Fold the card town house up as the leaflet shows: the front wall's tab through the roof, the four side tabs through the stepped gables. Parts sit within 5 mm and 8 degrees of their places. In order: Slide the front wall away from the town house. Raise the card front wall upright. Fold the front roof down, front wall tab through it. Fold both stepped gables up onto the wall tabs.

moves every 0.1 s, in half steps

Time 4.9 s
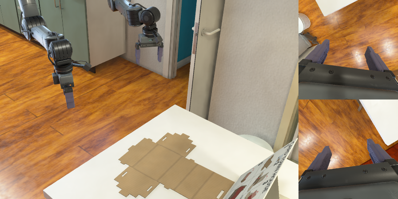C533 R424692547504600500532499405094e376648624 L502687624499600498404498473094e462640702

hold
L501498498500502500500
L505494494500506496500
L514486487498516490500
L523474478497528483500
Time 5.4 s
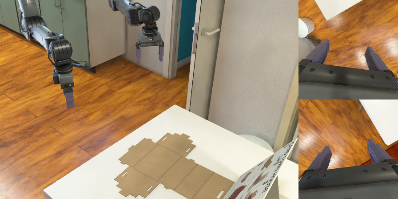C533 R424692547504600500532499405094e376648624 L504685623502600497402502479094e463639701

L533462467498538477500
L538452457498550472500
L543440448499560466500
L543428439501570458500
L543416430505578451500
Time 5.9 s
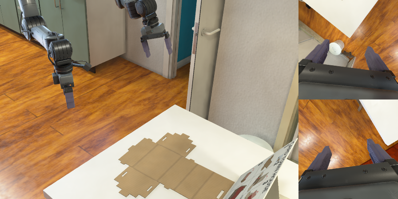C533 R424692547504600500532499405094e376648624 L514670610529595489410531529094e470634699

L539408423510584445500
L530400419518590439500e540460482
L519396415525594434500e540456482
L506394413531596426500e545454487
L498398416538596421500e547452491
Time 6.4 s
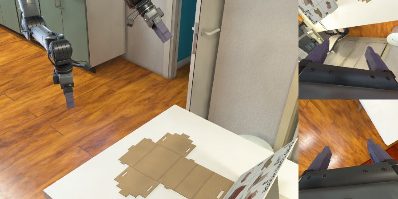C533 R424692547504600500532499405094e376648624 L521640585563567461505546588094e482623695

L485404420546596418500e547446491
L475416426554594413500e547442495
L466434435558592408500e547440497
L464454448564588407500e545438500
L466472460566582406500e541436503
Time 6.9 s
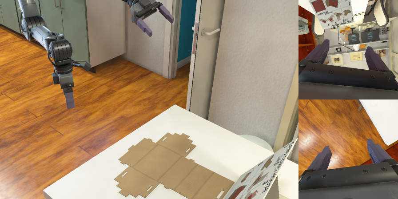C533 R424692547504600500532499405094e376648624 L512621567562540433578458547094e495606693

L474492476568576407500e538434504
L484512492571572410500e537434508
L499524506571568413500e533434510
L514532521571562418500e529436513
L527540534571556422500
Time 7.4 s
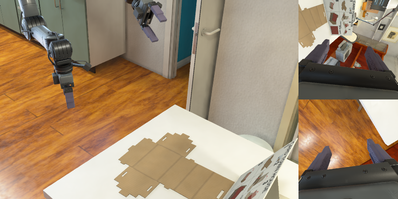C533 R424692547504600500532499405094e376648624 L512626568548543424516410459094e505588695

L539542547570550428500
L548540556566546437500
L556534562564540445500
L560530567560536452500
L560524567554530460500
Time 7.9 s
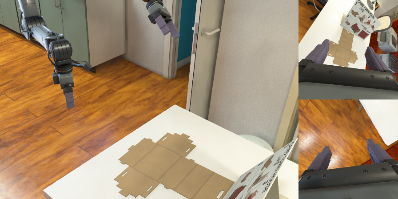C533 R424692547504600500532499405094e376648624 L525636583548559434455452425094e510572700

L557520565549526466500
L549514559542522474500
L542510550535516480500
L533506541528512485500
L523504530519508489500
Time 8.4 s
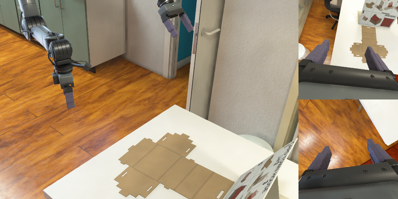C533 R424692547504600500532499405094e376648624 L538639599552569449433497426094e512564704

L513502518510504494500
L505500507
hold
hold
hold
hold
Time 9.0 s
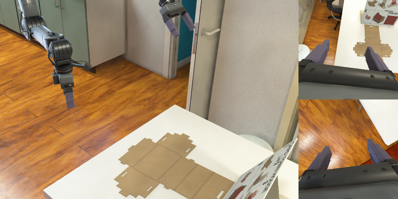C533 R424692547504600500532499405094e376648624 L540639600553569451432500427094e512564704

R507494495498494499500
R521484486492486498500
R536472478485476499500
R553458471479466498500
R568444463474456498500
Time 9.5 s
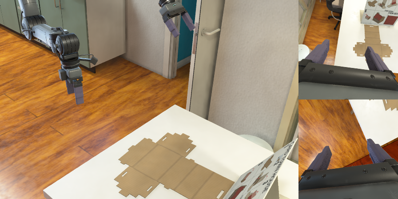C533 R434684541507599488552487416094e378646621 L539639600553569451432500427094e512564704

R581432461469444500500
R593418460461436502500 L500500500
R605406462455428504500
R616394467449420508500e522468457
R622384477444416514500e522464457
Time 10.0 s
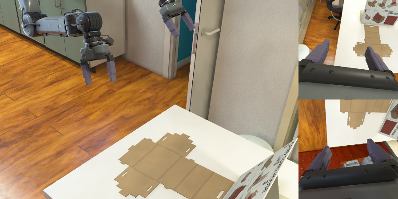C533 R462659531520588457592468478094e383639610 L539639600553569451432500427094e512564704

R626378490438412520500
R627376502434408524500
R626378517428406531500e518450451
R621386531423406537500e517448453
R612398544420408542500e513442453
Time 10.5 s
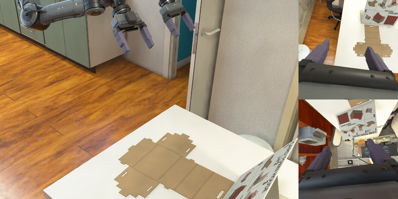C533 R496626535547560436573515567094e388625596 L540639600553569451432500427094e512564704

R600414551417412548500e509438453
R590434557415414553500e505436455
R574458558414416555500e500436457
R556478553414420557500
R536498543415426560500
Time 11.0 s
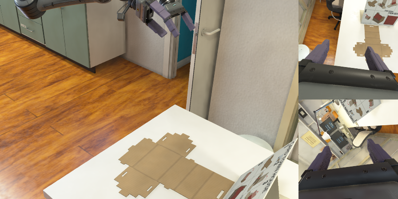C533 R517613549571541443488587547094e389607583 L539639600553569451432500427094e512564704

R520516531420432560500
R504530518424436560500e487436469
R488540505430440558500e483436471
R473546491435446557500e480440474
R463552481443450554500e480446478
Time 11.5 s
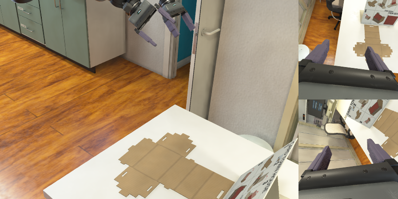C533 R515623551575549456435568465094e385590575 L539640600553569451432500427094e512564704

R453550474449454552500e480452483
R448546466456460547500e479452485
R446542465463464542500e480456487
R444538465469470538500e480464490
R449532467476474535500
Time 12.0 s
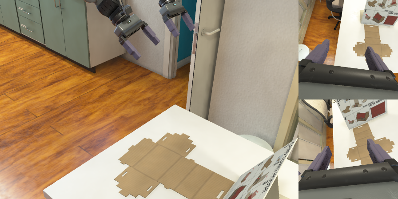C533 R500635542567563460437518424094e379577571 L539639600553569451432500427094e512564704

R454526472481478528500
R460520477486484522500
R469514482489490517500e493480496
R483508489493494510500
R494504495498496504500
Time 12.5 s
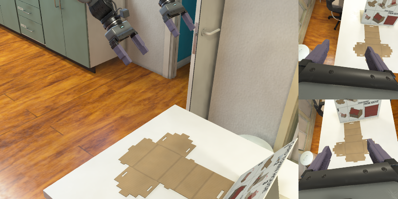C533 R492639537561569460445500416094e376573570 L540639600553569451432500427094e512564704

hold
hold
hold
B501496500
B503485500
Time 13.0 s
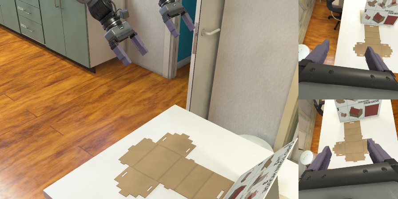C533 R491640537561569461446500416094e376573570 L539639600553569451432500427094e512564704

B507470500
B510457500
B512449500
B512445500
B512447500
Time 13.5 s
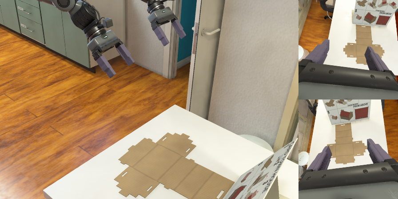C533 R478639513561569461446500416094e364573549 L526639576553569451432500427094e500564683

B511452500
R501500503 B509462500
B506475500
B502489500
hold
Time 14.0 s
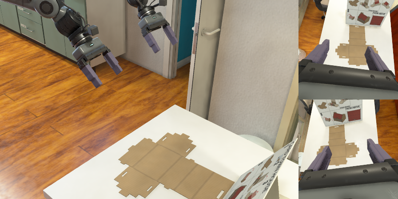C533 R471639499561569461446500416094e355573532 L519639562553569451432500427094e491564666

hold
hold
hold
hold
R500502500 L500502500
R500506500e500506500 L500506500e500506500
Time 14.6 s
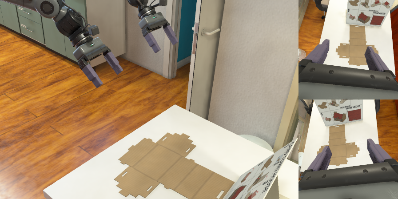C533 R471640500561569461446500416094e356573533 L519640563553569451432500427094e492564667

R500514500e500514500 L500514500e500514500
R500522500e500522500 L500522500e500522500
R500528500e500528500 L500528500e500528500
R500534500e500534500 L500534500e500534500
R500542500e500540500 L500542500e500540500
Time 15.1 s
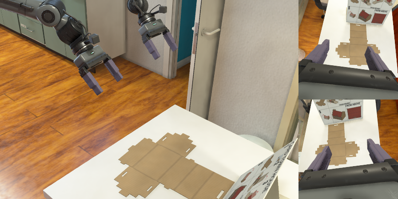C533 R471648500561569461446500416094e356580533 L519648563553569451432500427094e491570667

R500546500e500542500 L500546500e500542500
R500540500e500538500 L500540500e500538500
R500536500e500534500 L500536500e498534499
R500538500e500538500 L500538500e500538500
R499538502e500538500 L499538502e500538500
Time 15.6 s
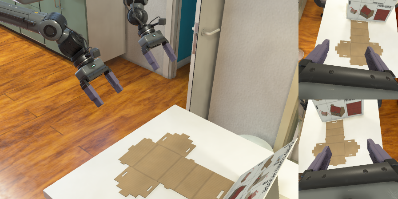C533 R471659500561569461446500416094e356590533 L519659563553569451432500427094e491581667

R500540500e500540500 L500540500e500540500
R500538500e500540500 L500538500e500540500
R500540500e500540500 L500540500e500540500
R500542500e500540500 L500542500e500542500
R500540500e500540500 L500540500e500540500
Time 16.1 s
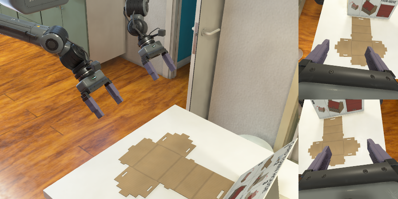C533 R471669500561569461446500416094e356601533 L519669563553569451432500427094e491592667

R500536500e500540500 L500536500e500538500
R500540500e500542500 L500540500e500542500
R500544500e500544500 L500544500e500544500
R500544500e500544500 L500544500e500544500
R500544500e500544500 L500544500e500544500
